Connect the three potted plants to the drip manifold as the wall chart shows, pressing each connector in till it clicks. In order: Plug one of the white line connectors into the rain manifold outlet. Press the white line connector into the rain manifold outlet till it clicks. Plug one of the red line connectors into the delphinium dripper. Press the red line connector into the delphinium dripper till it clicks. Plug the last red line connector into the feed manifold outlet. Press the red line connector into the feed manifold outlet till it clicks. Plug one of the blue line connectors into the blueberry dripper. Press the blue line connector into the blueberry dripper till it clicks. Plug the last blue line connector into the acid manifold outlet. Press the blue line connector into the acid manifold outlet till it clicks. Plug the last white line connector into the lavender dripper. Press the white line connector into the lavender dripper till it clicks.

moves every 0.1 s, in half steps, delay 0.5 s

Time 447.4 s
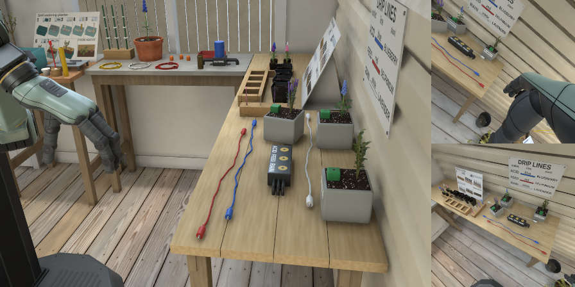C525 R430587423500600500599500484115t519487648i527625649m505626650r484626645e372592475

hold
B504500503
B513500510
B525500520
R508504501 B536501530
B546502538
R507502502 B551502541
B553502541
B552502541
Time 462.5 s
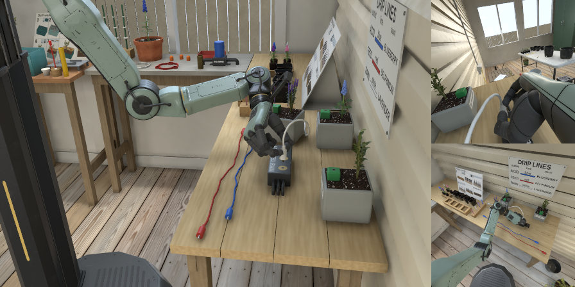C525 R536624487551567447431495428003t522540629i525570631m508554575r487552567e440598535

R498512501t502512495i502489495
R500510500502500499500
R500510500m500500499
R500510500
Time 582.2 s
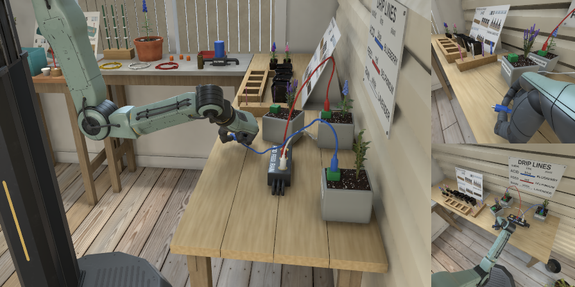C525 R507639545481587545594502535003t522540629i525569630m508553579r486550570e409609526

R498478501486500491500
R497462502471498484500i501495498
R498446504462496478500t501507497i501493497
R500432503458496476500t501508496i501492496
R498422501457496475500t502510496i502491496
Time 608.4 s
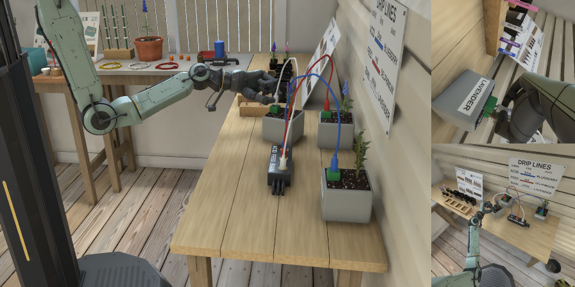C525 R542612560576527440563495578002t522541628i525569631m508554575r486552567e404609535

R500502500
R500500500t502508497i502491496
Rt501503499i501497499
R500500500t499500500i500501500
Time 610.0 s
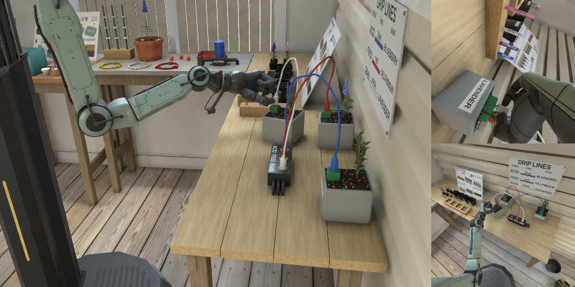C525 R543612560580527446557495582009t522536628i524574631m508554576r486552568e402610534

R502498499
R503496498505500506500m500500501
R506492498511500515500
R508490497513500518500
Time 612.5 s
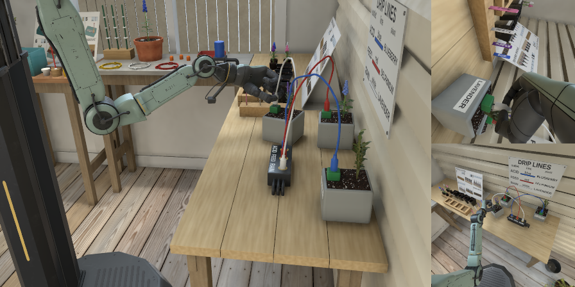C525 R544611560575542449558495581000t522542627i524570630m508552582r487549573e408609535

R498514497500508503500m500501499r500501498
R499516498500514503500
R499516498498520501500
R498516497498526501500
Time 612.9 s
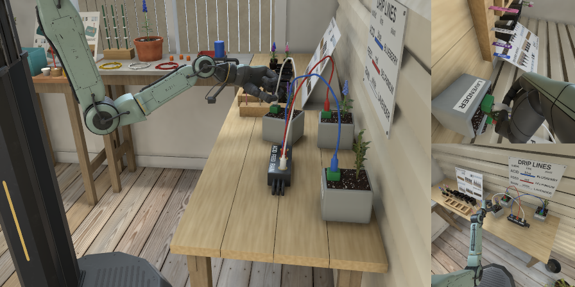C525 R544611560575542449558495581000t522542627i524570630m508552578r487550570e407609535

R498518497500528503500
R499518498498528504500
R498518497497528502500
R498518497498524501500
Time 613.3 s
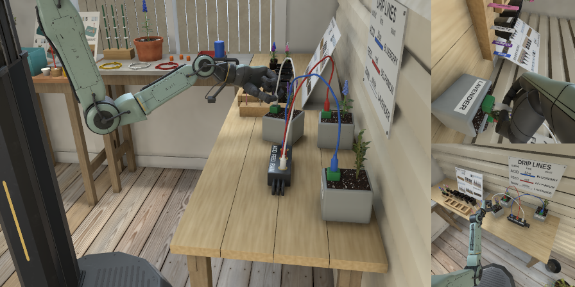C525 R544611560572543445563494578000t521543627i524570630m508553576r487551567e408609536

R498520497498520501500
R498520497497514502500
R497518500
hold
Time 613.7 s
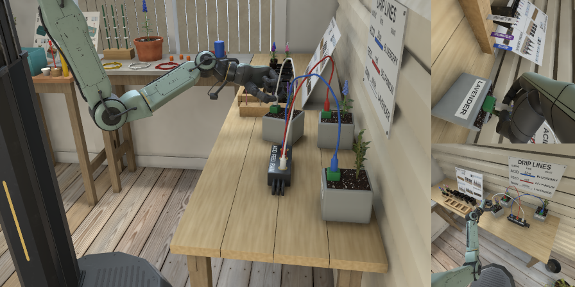C525 R543612559558543431578494562000t520543627i524570630m508554576r487551567e414607541

R498518497500502503500
Rt507520490
hold
R497516500497500502500t507519491i504481489
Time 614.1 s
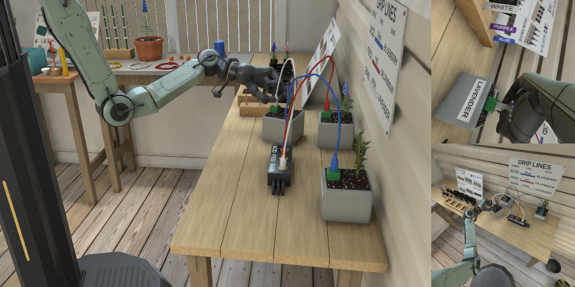C525 R543613559549543424585494552000t520543627i524570630m508554576r487551567e417606544

R497510500t506515493i503484492
R499506498t506513494i503486493
R499502498t505511495i502488494
R499500498t504510496i500489494
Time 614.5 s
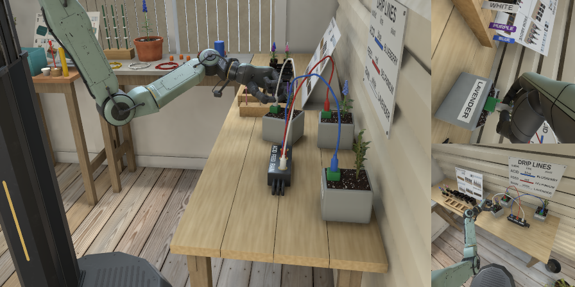C525 R543613559548543424586494551000t520543627i524570630m508554576r487551567e417606544

R499500498t503509496i500489495
Ri501491496
Rt503509496
Rt502509497
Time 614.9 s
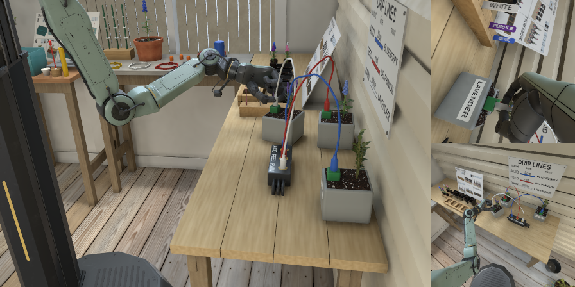C525 R543612558548543424586494551000t522542627i526570630m508554576r487551567e417606544

Ri501492496
Rt502508497
Rt502506498i501495498
Rt500501499i500499499
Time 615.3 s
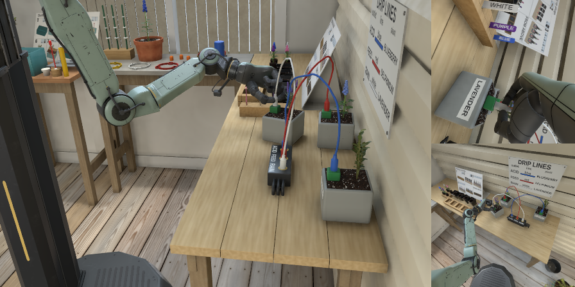C525 R542612558548543423586495551001t523541628i524570630m508554576r487551567e417606544

Rt500499500i500501500
R500500500
Rt500499500
Ri500501500
Rt500496500i499504500
Rt501492500i499509500m500499505r500498504
Rt500493500m500498508r500499506
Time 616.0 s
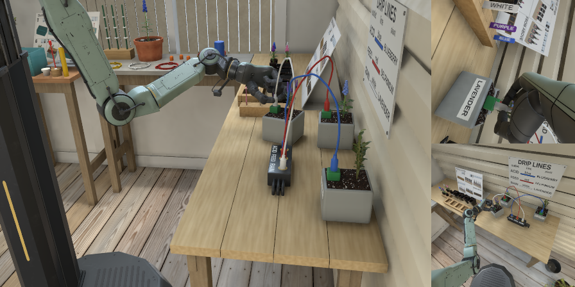C525 R542612558548543423586495551004t522539628i524571630m508554576r487551567e417606544

Rt500497500m500498509r500500508
Ri500501500m500500507r500499507
Rm500501505r500499506
Rm500501504r500498504
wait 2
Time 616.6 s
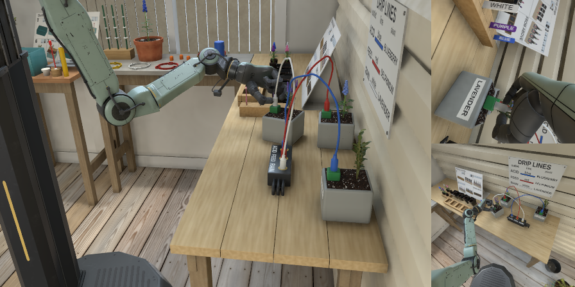C525 R542612558548543423586495551014t523532628i523579631m508552581r487550571e417606544

R491494511504500502500
R479486525509500506500
R460474530511500509500
R441464528515502511500
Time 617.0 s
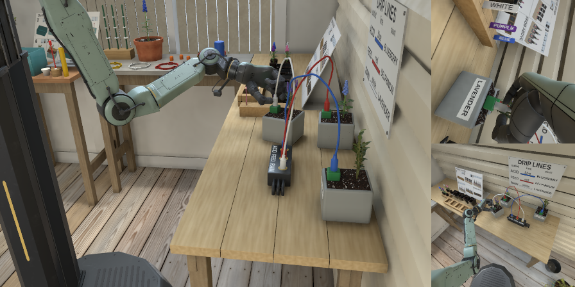C525 R542612558548543423586495551015t522532628i523580631m508552588r487549579e417606544

R431460518518502511500
R429458512518502511500
R431458518517502513500
R437458529517502513500
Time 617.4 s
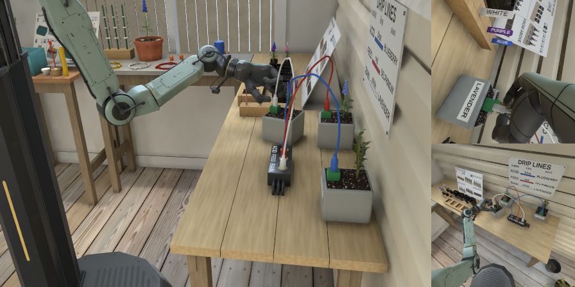C525 R540611561547546425586495551015t522532628i523580631m508552590r487548579e417606545

R441462531518502511500
R444466529515500511500
R460474520513500511500
R475484510511502509500
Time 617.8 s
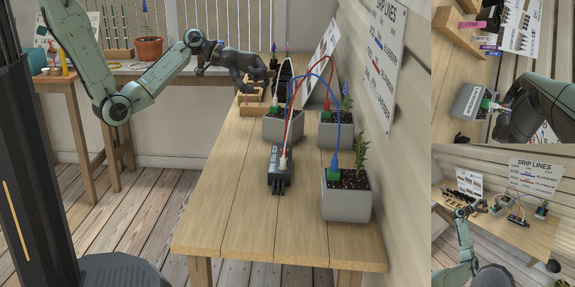C525 R526603566543559431586495550015t522532628i523580631m508552590r487548579e414607545

R489492505
hold
hold
hold
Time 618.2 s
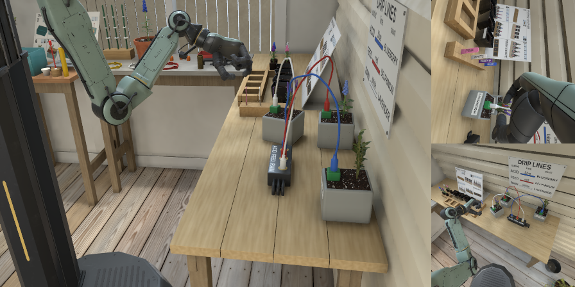C525 R512595573538570440586496550015t522532628i523580631m508552590r487548579e413607547

hold
hold
hold
hold
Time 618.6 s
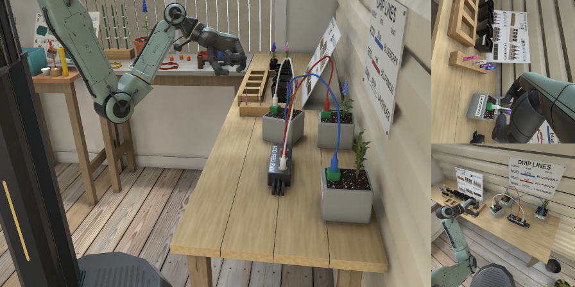C525 R509593574535574443587497549015t522532628i523580631m508552590r487548579e415606548

hold
hold
hold
hold
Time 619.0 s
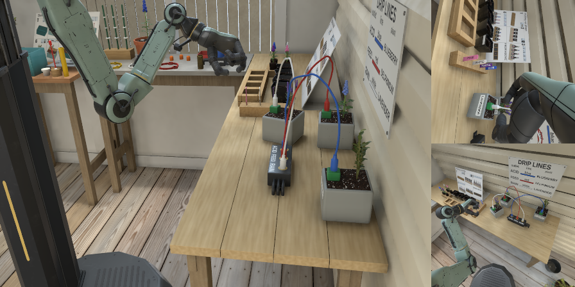C525 R509593574535574443587497549015t522532628i523580631m508552590r487548579e415606549

hold
hold
hold
hold
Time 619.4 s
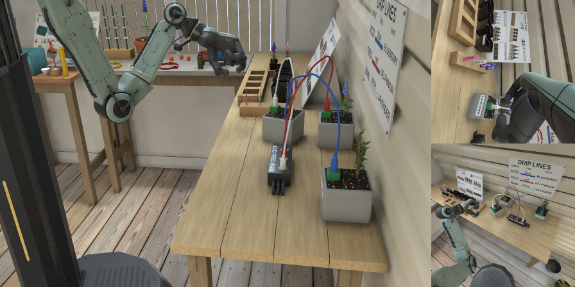C525 R509593574535574443587497549015t522532628i523580631m508552590r487548579e415606549

done
